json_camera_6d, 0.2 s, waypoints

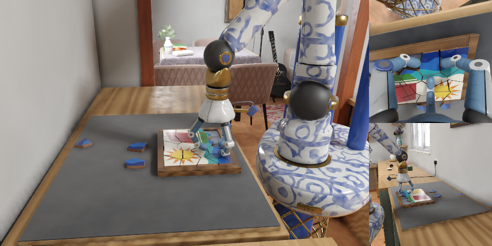R 83 73 821, 0 93 38, -58 31 -76, 43, tips 0 -30 133, 26 15 133, -25 15 132. Base. Camera 407, 0 -93 -37
{"arm": {"position": [0.083, 0.073, 0.821], "rotation": [0.818, 0.216, -0.533, -0.575, 0.311, -0.756], "gripper": 0.043, "thumb": [0.000, -0.030, 0.133], "index": [0.026, 0.015, 0.133], "middle": [-0.025, 0.015, 0.132]}, "base": [0.000, 0.000, 0.000]}

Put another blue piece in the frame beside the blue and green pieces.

{"arm": {"position": [0.083, 0.072, 0.821], "rotation": [0.818, 0.216, -0.533, -0.575, 0.311, -0.756], "gripper": 0.044, "thumb": [0.000, -0.030, 0.132], "index": [0.025, 0.015, 0.133], "middle": [-0.026, 0.015, 0.132]}, "base": [0.000, 0.000, 0.000]}
